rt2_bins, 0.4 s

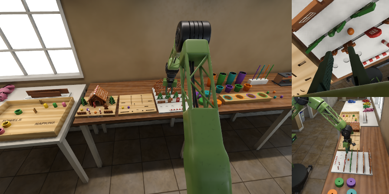R 953 -114 82, 0 0 -100, -32 -95 0, 32. Base. Camera 26 185 757, 80 -9 -60, -11 -99 0

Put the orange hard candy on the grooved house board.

0 133 101 97 128 129 139 177 128 128 128
